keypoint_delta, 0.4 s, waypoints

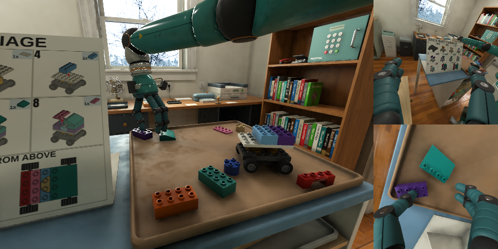R -107 152 476, 13 98 -12, 74 -18 -65, 76, tips 0 -46 145, 12 46 147, -12 47 147. L -543 -118 -197, 14 19 97, 97 -22 -10, 126, tips 0 75 145, 12 -74 147, -12 -74 147. Base. Head -45 17. Camera 1081, 0 29 96, 100 0 0

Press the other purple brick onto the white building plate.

R511504484498502499505498494t500499500i500500500m500500500 L499499502501502498501502499 B500500500
